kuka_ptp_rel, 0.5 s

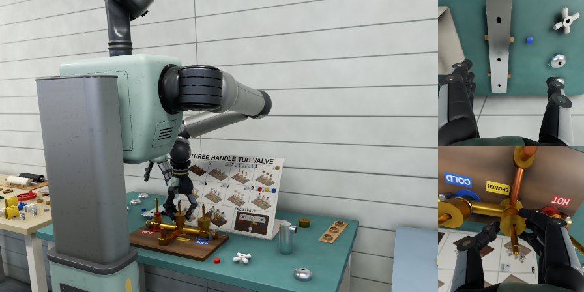R joints 82 8 -111 117 -70 -18 91, 317 12 84, -1 5 -100, -27 96 5, 39, tips 0 -26 145, 23 22 146, 0 30 147, -23 19 145. L joints 89 45 -106 95 -73 -3 46, 537 269 135, 1 0 -100, 8 100 0, 126, tips 0 76 145, 23 -73 146, 0 -74 147, -23 -75 147. Torso joints 823. Base. Camera -732 -697 545, 88 45 -17, 45 -89 -4

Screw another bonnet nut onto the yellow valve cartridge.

R: PTP_REL {A1 0.40, A2 -2.15, A3 -1.14, A4 1.50, A5 -1.65, A6 -2.87, A7 58.33}
R: GRIP(25.1)
R: SET_thumb({thumb_x 0.0, thumb_y -7.9, thumb_z 1.9})
R: SET_index({index_x 0.0, index_y 4.3, index_z 1.0})
R: SET_middle({middle_x 0.0, middle_y 13.5, middle_z 3.8})
